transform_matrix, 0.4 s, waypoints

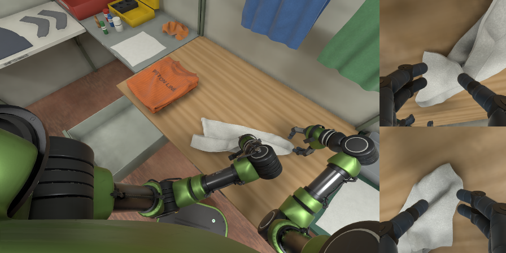R 506 -345 885, 18 17 -97, -77 -59 -25, 39, tips 0 -29 146, 12 27 147, -12 28 146. L 414 -154 889, 27 -21 -94, 78 62 9, 42, tips 0 30 146, 12 -29 146, -12 -29 146. Base. Head 15 60. Camera 97 15 1557, 48 13 -87, 26 -97 0
right matrix: 0.616 -0.767 0.181 0.506 -0.787 -0.592 0.172 -0.345 -0.025 -0.249 -0.968 0.885; gripper: 0.039; thumb: 0.000 -0.029 0.146; index: 0.012 0.027 0.147; middle: -0.012 0.028 0.146
left matrix: -0.563 0.780 0.275 0.414 0.755 0.620 -0.212 -0.154 -0.336 0.088 -0.938 0.889; gripper: 0.042; thumb: 0.000 0.030 0.146; index: 0.012 -0.029 0.146; middle: -0.012 -0.029 0.146
base: 0.000 0.000 0.000
head: 0.262 1.049

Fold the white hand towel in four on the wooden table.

right matrix: 0.612 -0.783 0.112 0.509 -0.789 -0.596 0.150 -0.330 -0.050 -0.180 -0.982 0.893
left matrix: -0.554 0.787 0.272 0.415 0.759 0.612 -0.223 -0.158 -0.342 0.083 -0.936 0.887; gripper: 0.040; middle: -0.012 -0.029 0.147
head: 0.261 1.049
